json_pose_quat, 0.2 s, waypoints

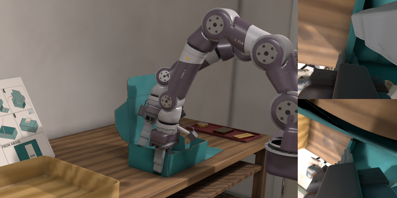R 530 187 91, 12 36 -93, 48 -84 -26, 0. L 451 197 29, 13 -1 -99, -6 -100 1, 16. Base. Camera -269 1376 503, 54 -82 -18, -83 -56 5
{"right": {"position": [0.530, 0.187, 0.091], "rotation": [0.163, -0.953, -0.236, -0.101], "gripper": 0.000}, "left": {"position": [0.451, 0.197, 0.029], "rotation": [0.005, 0.998, -0.028, 0.063], "gripper": 0.016}, "base": [0.000, 0.000, 0.000]}

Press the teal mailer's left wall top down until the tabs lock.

{"right": {"position": [0.530, 0.188, 0.089], "rotation": [0.156, -0.954, -0.236, -0.099], "gripper": 0.001}, "left": {"position": [0.453, 0.198, 0.032], "rotation": [0.004, 0.998, -0.028, 0.062]}}
